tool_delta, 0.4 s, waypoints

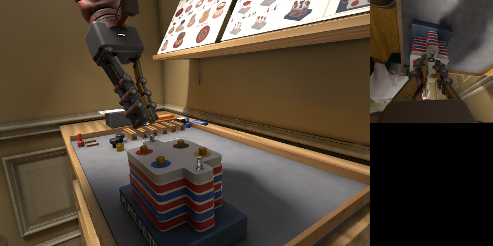R -77 73 404, 36 87 -34, 68 1 74, 14. Camera 252, -1 23 97, 100 4 0

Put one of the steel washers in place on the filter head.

R498502502500499500498
